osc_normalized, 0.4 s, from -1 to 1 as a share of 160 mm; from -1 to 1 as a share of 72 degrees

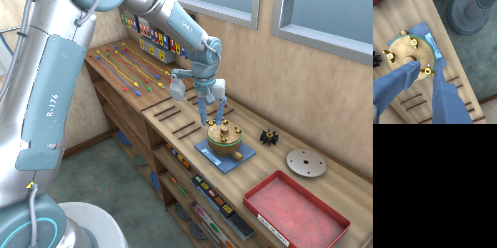R 565 158 148, -1 0 -100, -70 72 1, 30. Base. Camera 163 -356 676, 41 65 -64, 80 -59 -8

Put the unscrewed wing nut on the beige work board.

[0.137, -0.358, -0.002, 0.002, 0.003, 0.138, 0.46, 0.000, 0.000, 0.000]
